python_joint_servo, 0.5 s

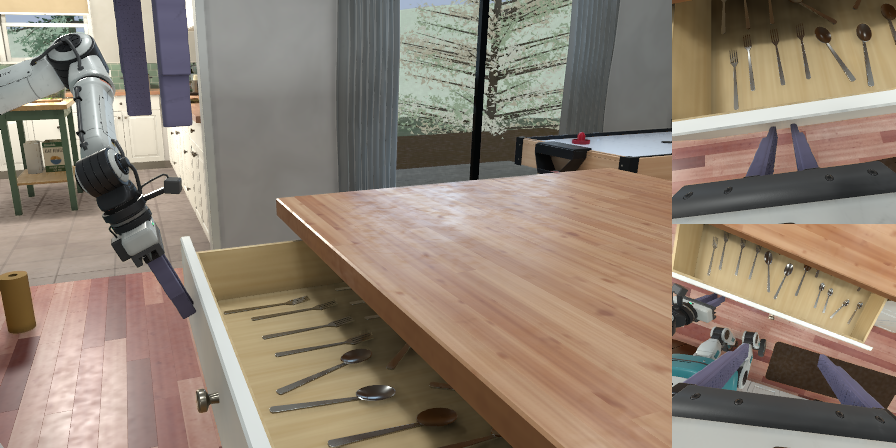R joints 4 128 27 94 -47 112 -159, 315 -398 436, 0 0 -100, 0 -100 0, 128. L joints 113 -6 -118 105 80 -59 103, 413 -83 82, 39 -8 -92, -21 -98 0, 25. Torso joints 284. Camera 167 -971 478, 51 82 -28, 85 -53 -1
right.servo_j([0.061, 2.226, 0.478, 1.632, -0.817, 1.961, -2.779])
right.gripper.move(0.128)
left.servo_j([1.972, -0.113, -2.066, 1.826, 1.395, -1.021, 1.801])
left.gripper.move(0.025)
torso.move(0.284)

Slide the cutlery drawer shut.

right.servo_j([0.058, 2.230, 0.480, 1.625, -0.816, 1.963, -2.782])
left.servo_j([1.843, -0.155, -2.122, 1.482, 1.226, -0.958, 1.651])
left.gripper.move(0.026)
torso.move(0.282)
